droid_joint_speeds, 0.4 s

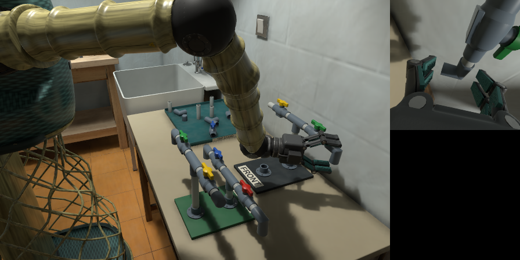R joints 104 41 25 95 -1 78 61, 896 -517 179, 85 -52 -5, 1 -9 100, 87. Torso joints 754. Base. Camera 278 -1031 653, 30 82 -48, 94 -35 -2

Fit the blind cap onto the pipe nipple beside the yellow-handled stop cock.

[0.02, 0.01, 0.00, 0.04, 0.00, 0.02, -0.01, 0.22, 0.001, 0.000, 0.000, 0.000]
